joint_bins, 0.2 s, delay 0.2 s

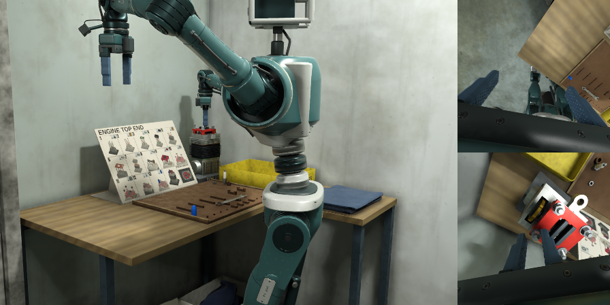R joints 67 63 -35 41 -124 103 131, 438 -672 1068, 0 -1 -100, -30 96 -1, 24. L joints 141 43 -118 94 126 -97 44, 430 230 1283, 0 0 -100, 0 -100 0, 110. Torso joints 484. Base. Camera -165 1453 1330, 22 -96 -18, -97 -23 2

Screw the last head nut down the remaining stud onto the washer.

122 141 132 150 138 139 121 69 128 128 128 128 128 128 128 255 128 128 128 128
